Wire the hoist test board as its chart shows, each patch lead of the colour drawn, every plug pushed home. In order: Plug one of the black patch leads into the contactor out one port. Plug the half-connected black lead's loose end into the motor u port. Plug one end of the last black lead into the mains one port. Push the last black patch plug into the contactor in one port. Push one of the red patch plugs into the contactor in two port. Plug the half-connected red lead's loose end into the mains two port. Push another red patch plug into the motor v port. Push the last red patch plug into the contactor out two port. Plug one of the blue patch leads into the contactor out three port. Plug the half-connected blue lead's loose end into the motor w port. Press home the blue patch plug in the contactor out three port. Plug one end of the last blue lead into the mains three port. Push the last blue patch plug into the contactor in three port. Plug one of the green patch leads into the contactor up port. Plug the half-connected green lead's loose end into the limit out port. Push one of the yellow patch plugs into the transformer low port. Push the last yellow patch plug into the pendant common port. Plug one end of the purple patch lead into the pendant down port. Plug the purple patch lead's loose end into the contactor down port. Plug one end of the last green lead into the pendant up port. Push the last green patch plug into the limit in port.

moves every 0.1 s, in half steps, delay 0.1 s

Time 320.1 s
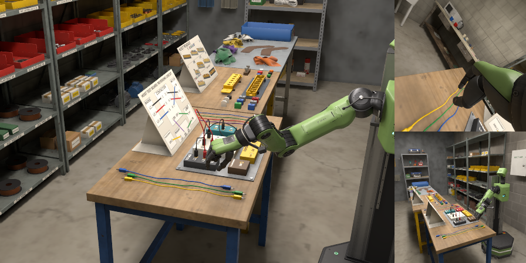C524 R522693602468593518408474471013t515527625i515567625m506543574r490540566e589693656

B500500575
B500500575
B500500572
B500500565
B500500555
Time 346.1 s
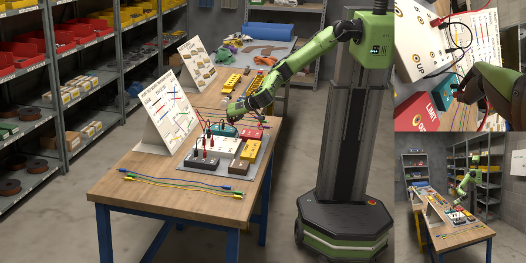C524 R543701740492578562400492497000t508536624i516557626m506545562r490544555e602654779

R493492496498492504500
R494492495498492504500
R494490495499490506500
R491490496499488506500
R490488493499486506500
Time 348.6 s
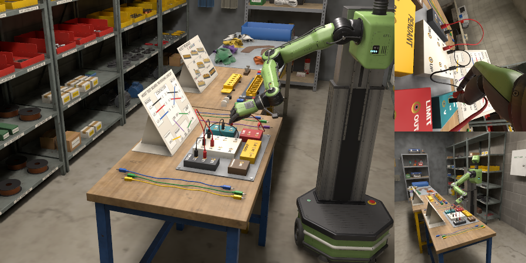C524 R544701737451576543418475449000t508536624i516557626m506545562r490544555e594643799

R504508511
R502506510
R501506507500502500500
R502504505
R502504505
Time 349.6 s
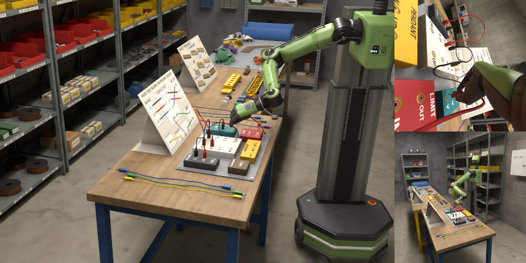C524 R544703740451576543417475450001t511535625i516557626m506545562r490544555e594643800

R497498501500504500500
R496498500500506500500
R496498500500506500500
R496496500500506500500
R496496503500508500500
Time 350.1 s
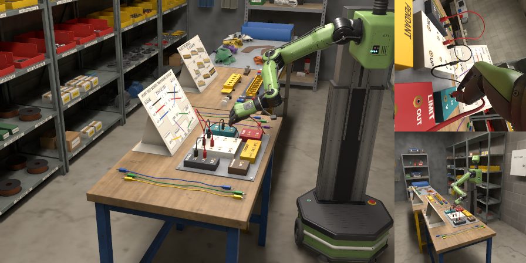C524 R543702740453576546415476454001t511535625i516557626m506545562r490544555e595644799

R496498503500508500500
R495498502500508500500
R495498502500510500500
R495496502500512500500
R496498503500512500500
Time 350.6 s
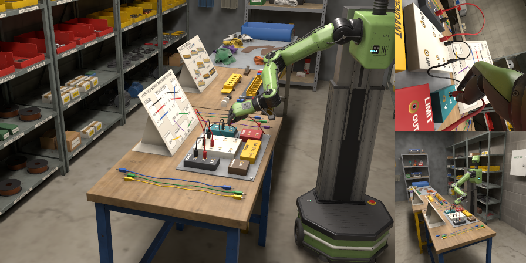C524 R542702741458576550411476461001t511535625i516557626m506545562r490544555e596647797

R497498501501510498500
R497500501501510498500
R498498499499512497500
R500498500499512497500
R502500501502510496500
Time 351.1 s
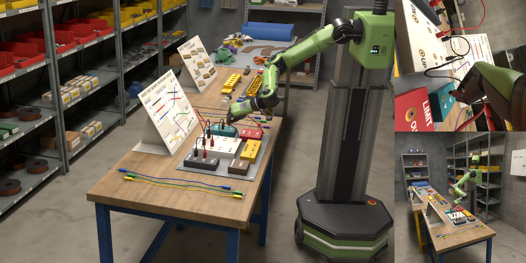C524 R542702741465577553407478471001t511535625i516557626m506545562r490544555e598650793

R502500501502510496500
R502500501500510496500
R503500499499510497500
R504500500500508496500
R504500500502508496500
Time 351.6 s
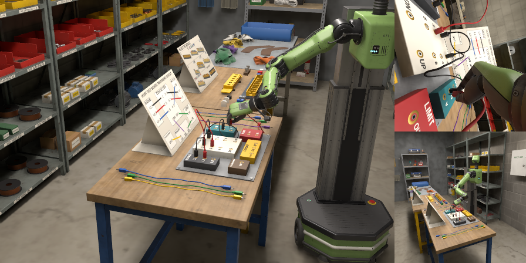C524 R543702741472578557404481479001t511535625i516557626m506545562r490544555e599652789

R504500500502508496500
R503500499499506497500
R504500497499504497500
R503502499501504498500
R504502500501504498500
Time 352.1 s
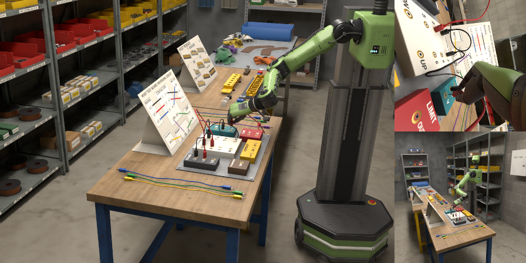C524 R543703741478578558403484484001t511535625i516557626m506545562r490544555e600653787

R503500499501504498500
hold
R503500499500502500500
hold
hold
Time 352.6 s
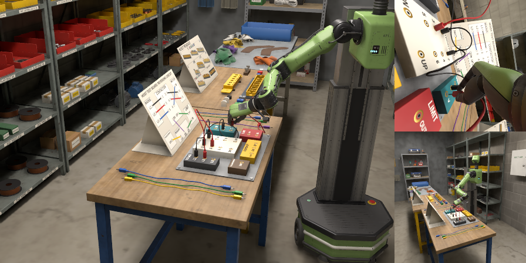C524 R544703741480578559402485486001t511535625i516557626m506545562r490544555e601654786

R500498500500500500500
hold
R498500499501500498500
R497502496504498495500
R497504496506498492500
R496504498505498494500
R495506502
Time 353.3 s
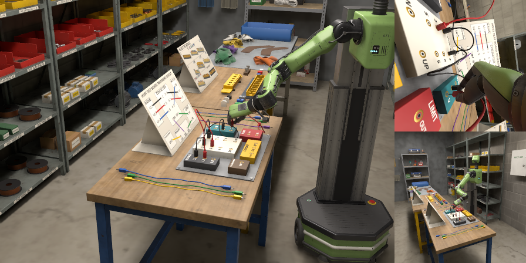C524 R544703741482577561402489485001t511535625i516557626m506545562r490544555e601654784

R496506505
R496504503
R498504504
R499504502
R498504504
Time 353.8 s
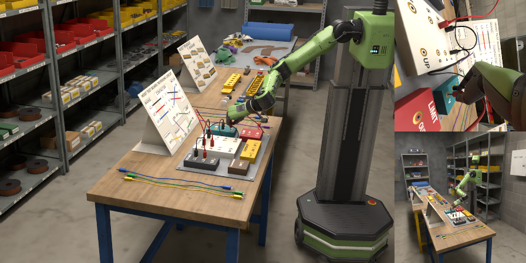C524 R543705741482577562402490485001t511535625i516557626m506545562r490544555e601655784

hold
R499504502
R500504500500498500500
R503504499500496500500
R503504499500496500500
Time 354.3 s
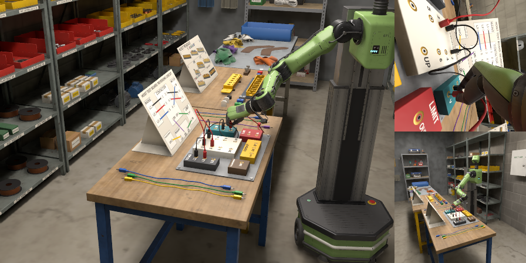C524 R542705742482577561402490484001t511535625i516557626m506545562r490544555e601655785

Rt504515496
Rt504517495i503484495
Rt504519494i503482494
Rt505521493i503480492
Rt506523492i504477490
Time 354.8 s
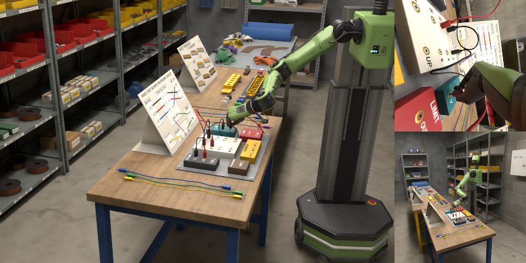C524 R542706741481577561402490482000t510536625i516557626m506545562r490544555e601655785

Rt506525491i505475489
R501502503500498500500t507530488i506471486m500500501
R503506504498490504500t508534484i507467482
R506508505496482507500t509535484
R508510506497484505500
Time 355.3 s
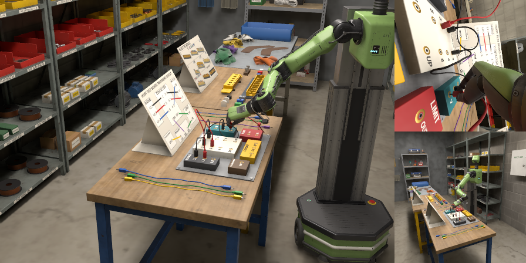C524 R543706742476577559403487478000t509537624i516557626m506545563r490544555e601654789

R506512505
R503514504501496498500
R503514504
hold
hold
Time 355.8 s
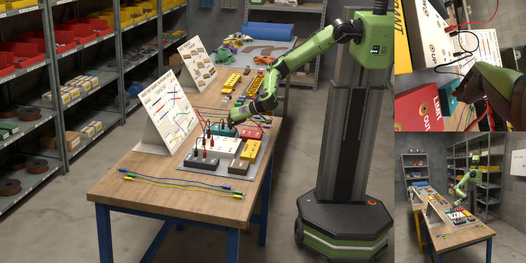C524 R543707742471577557405485471000t509537624i516557626m506545563r490544555e600654791

hold
R501506503501500498500
R501504503
R503508504501498498500
R505512504501496498500
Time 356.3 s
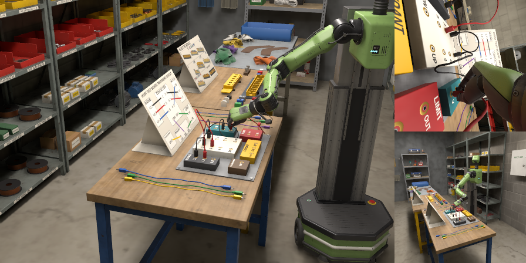C524 R543707742471577557405485471000t509537624i516557626m506545563r490544555e600653791

R505516504501496498500
R504518506501496498500t511534484
R503518508
R500518509
R501518507
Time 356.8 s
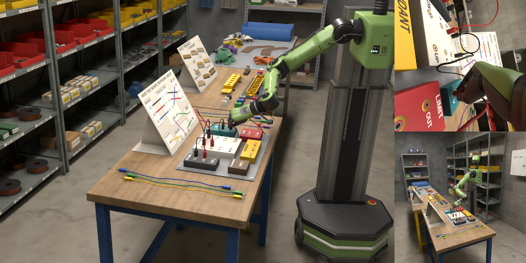C524 R544708742468577556407485468000t509538624i516558626m506545563r490544555e600653792

hold
R504514506501500498500
hold
R501512507
Rt511532485
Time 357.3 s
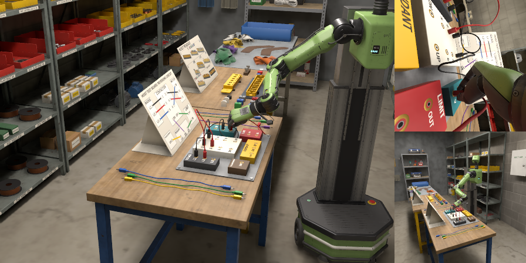C524 R544709742468577555407485467000t509538624i516558626m506545563r490544555e600653793

hold
R500506504
R497500501500502500500t509525490i505473488
R498500499t503509497i502490497
R500500500t499500500i500501500
Rt499499500i499503500
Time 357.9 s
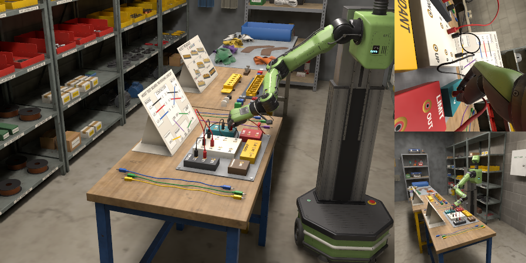C524 R543708742469577555406485468001t509536625i517558626m506545563r490544555e600653792

Rt500498500i499504500
Rt500497499i499504499
Rt503491499i499509499m500498503r500498504
Rt504492500i499506499m500497505r500499505
Rt505495501i500503500m500499507r500499505
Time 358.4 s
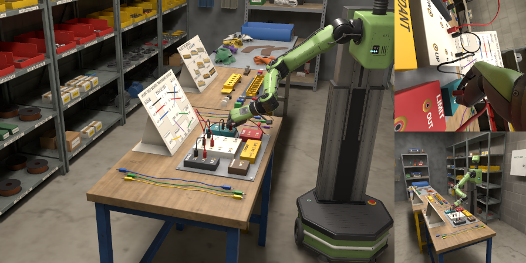C524 R543709742469577556406485468012t511528624i515567625m507543566r490542559e600653792

Rt503499500r500499505
Rm500500504r500499505
R503492495t501501500m500500502r500499504
R507482486t501500500m500500502r500499503
R513472478m500500502
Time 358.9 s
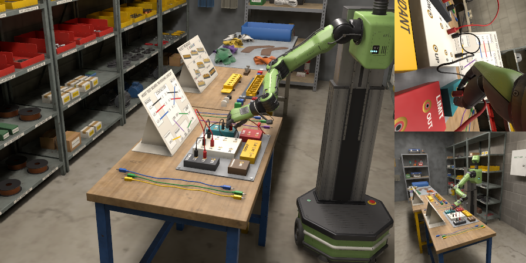C524 R544707741469577556406485468012t514527624i515567626m507542572r490541565e600653792

R517464470498500499500m500500502
R519454465m500501502
R521446461496500500500
R522444460496498500500
R525442459494498499500
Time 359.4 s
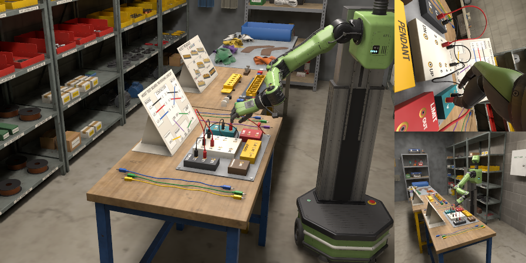C524 R549695731469579553407485468013t515527624i515567626m507543574r490540566e599652787

R526442457492498498500
R527446458492498498500
R536458453489496495500
R548472448487494491500
R560486440484492488500
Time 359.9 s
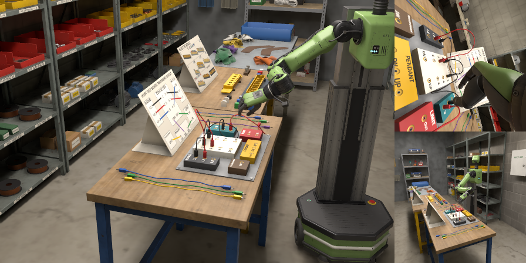C524 R558683718470584545407485466013t515527624i515567626m507543574r490540566e601653779

R571496437483490485500
R576500435482488482500
R579500434482488482500
R579498434482488482500
R579496434481488484500
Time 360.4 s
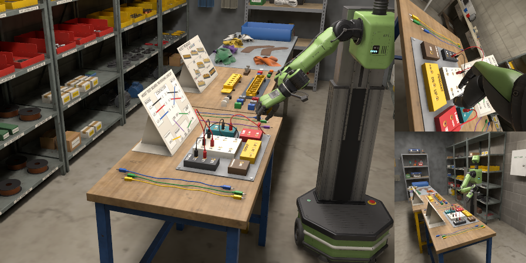C524 R578683701480594528409493459013t515527624i515567626m507543574r490540566e609660769

R576494435481488484500
R573492438481488484500
R569492440483488485500
R567494441483490485500
R566492443483490485500
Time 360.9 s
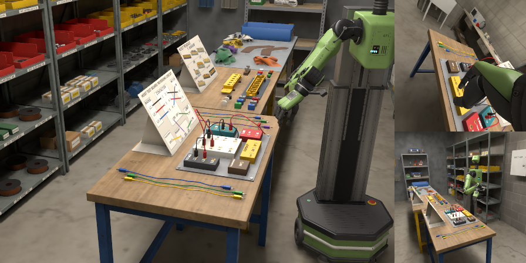C524 R597681685491599510413498450013t515527624i515567626m507543574r490540566e620666759

R565492445485490486500
R559492451486490487500
R553494459489492490500
R540494468491494491500
R528496478494496495500
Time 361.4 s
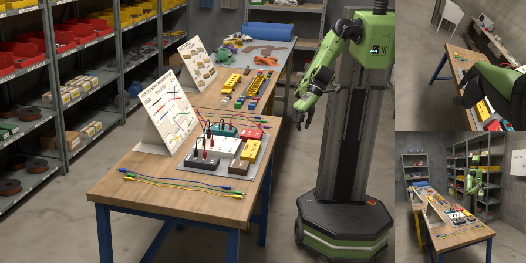C524 R611679672501600499418501443013t515527624i515567626m507543574r490540566e629668751

R517498488
R506498496498500499500
hold
R500500500500500500500
R497500501
R485498508505500504500
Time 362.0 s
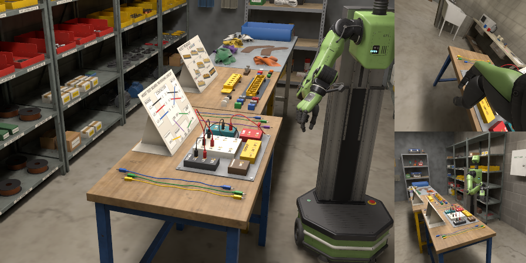C524 R613679671503600497418501443013t515527624i515567626m507543574r490540566e630668750

R468496516509498509500
R449492526516498512500
R439490535520498514500
R429488541522498515500
R424488545523498516500
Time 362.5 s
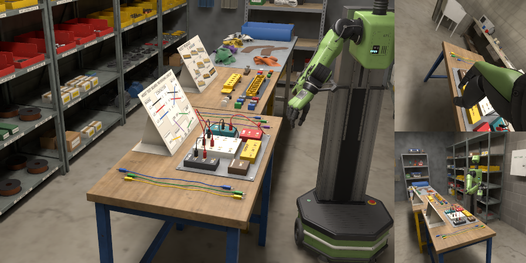C524 R599677678492599512419500441013t515527624i515567626m507543574r490540566e623664752

R420486550525500517500
R421486553526502515500
R422484555527504513500
R422484555525504512500
R423484558525506512500
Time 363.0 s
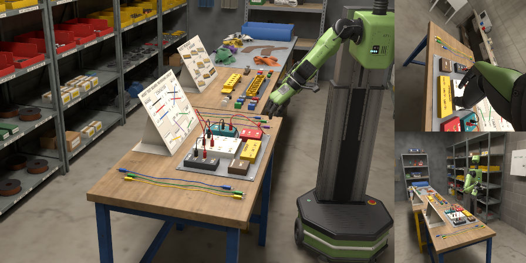C524 R578673693480592534418503443013t515527624i515567626m507543574r490540566e612657757

R425484562524508510500
R427484562524510510500
R429484563525512508500
R432486567523512507500
R434484568523514507500
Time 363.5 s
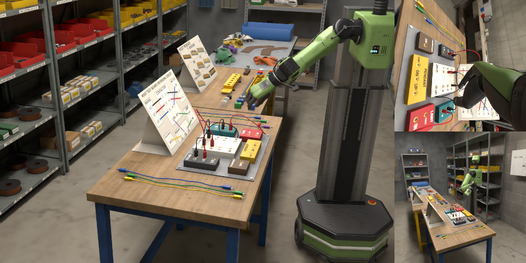C524 R559669710478580555412509453013t515527624i515567626m507543574r490540566e603649764

R434484568521514508500
R434480568519516507500
R435478569518518504500
R435474569516518503500
R435472569514518503500
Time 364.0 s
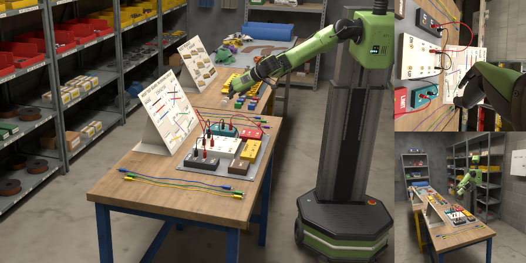C524 R542663728484568571406511468013t515527624i515567626m507543574r490540566e596641769

R435470569513518502500
R437470569511520501500
R441470571509520500500
R443472572507520499500
R448474570504520497500
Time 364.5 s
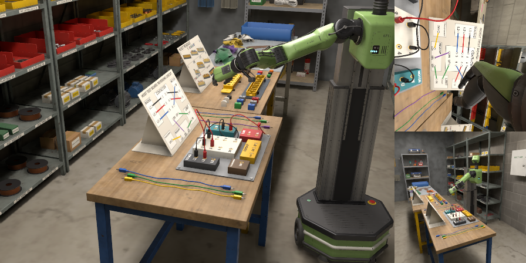C524 R526655747498562579402514487013t515527624i515567626m507543574r490540566e592631772

R458480564502518496500
R467484555499514497500
R475490541499510497500
R484494528499508497500
R493498514500504500500
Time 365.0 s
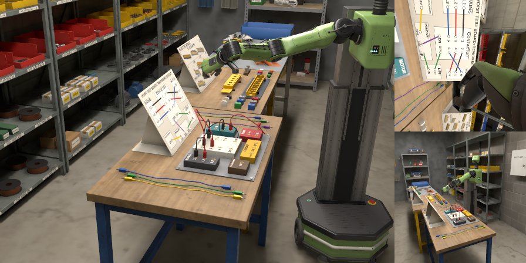C524 R518652760511562578402517500013t515527624i515567626m507543574r490540566e590625773

hold
hold
hold
B502500497
B510500489
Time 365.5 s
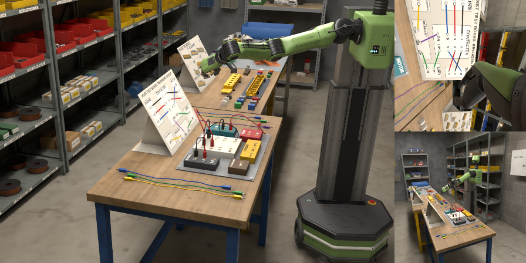C524 R518652761511561578401517500013t515527624i515567626m507543574r490540566e590625773

B521500476
R499502497 B532499463
B542498451
R498500499 B550497442
B557497435
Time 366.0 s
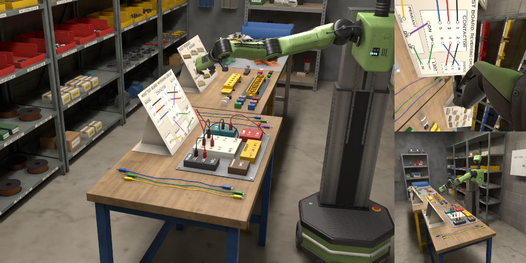C524 R511652772522561576402517514013t515527624i515567626m507543574r490540566e584625774

R499500502 B563496428
B567495423
B569495420
B569495422
B567495424
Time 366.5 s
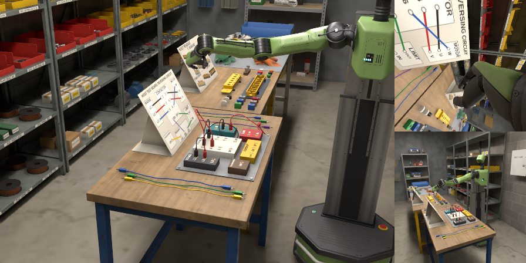C524 R503652795542561567410517541013t515527624i515567626m507543574r490540566e574625777

B563496428
B558496436
B550497443
B542498453
R502498502 B532498465
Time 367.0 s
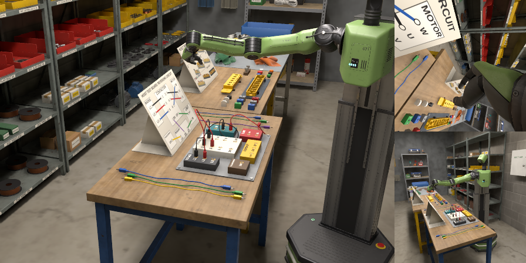C524 R502652815556561556422517560013t515527624i515567626m507543574r490540566e566625781

R502498500 B521499476
B509499489
R503498497
hold
hold
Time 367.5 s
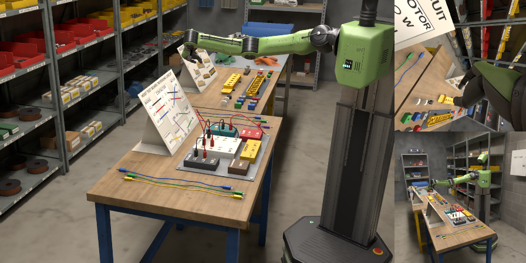C524 R502651818558562553424517563013t515527624i515567626m507543574r490540566e565625781

hold
hold
R500500500
hold
hold
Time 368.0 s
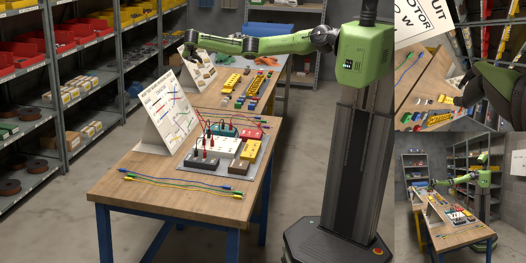C524 R502652818558561553425517563013t515527624i515567626m507543574r490540566e565625782

hold
B500500500
R500494500
R500482500e500482500
R500466500e500466500
R502454500e500456500
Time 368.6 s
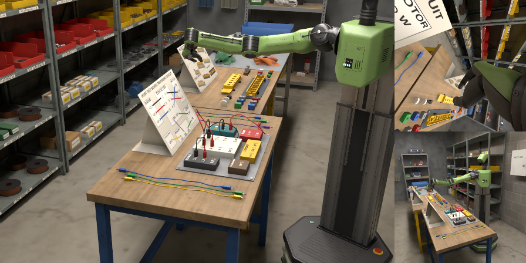C524 R502648819558561553425517563013t515527624i515567626m507543574r490540566e565621782

R501446498e500454502
R500446500e500452502
R500450500e500454500
R500456500e500456500
R500454498e500456500
